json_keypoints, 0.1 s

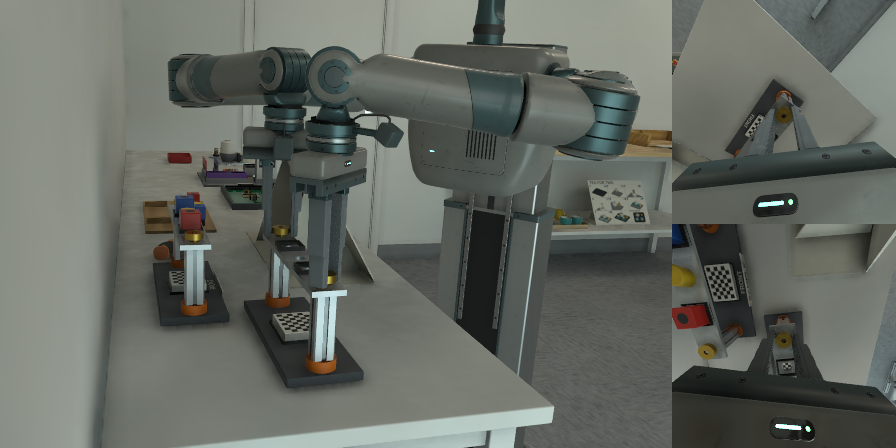R 560 -122 150, 0 0 -100, -63 77 0, 32. L 709 78 151, 0 0 -100, 99 15 0, 29. Base. Camera 1401 563 427, -80 -55 -24, -57 82 5
{"right": {"points": [560.6, -122.2, 269.9, 576.6, -142.6, 149.8, 543.6, -102.1, 149.9]}, "left": {"points": [709.7, 77.9, 270.8, 733.6, 81.7, 150.7, 685.2, 74.5, 150.8]}, "base": [0.0, 0.0, 0.000]}

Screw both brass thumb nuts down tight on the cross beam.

{"right": {"points": [560.5, -122.6, 269.9, 572.1, -135.8, 149.9, 547.6, -109.6, 150.0]}, "left": {"points": [709.7, 77.4, 269.9, 726.1, 71.2, 149.8, 692.7, 84.1, 149.9]}}
